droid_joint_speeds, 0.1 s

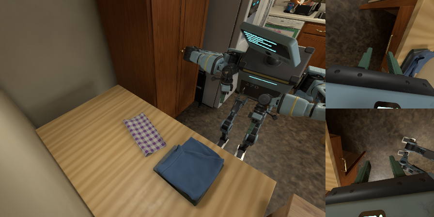R joints 143 48 -94 133 102 -86 152, 388 -168 930, 9 4 -99, -92 -37 -10, 50. L joints 135 24 -106 126 -120 83 14, 481 68 853, 55 1 -84, 84 -5 55, 40. Torso joints 317. Base. Camera 1284 40 1644, -56 -46 -69, -61 79 -2

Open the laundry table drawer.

[0.00, 0.00, 0.00, 0.00, 0.00, 0.00, 0.00, 0.55, -0.26, -0.20, -0.21, -0.27, -0.76, -0.11, 0.17, 0.64, 0.000, 0.000, 0.000, 0.00]
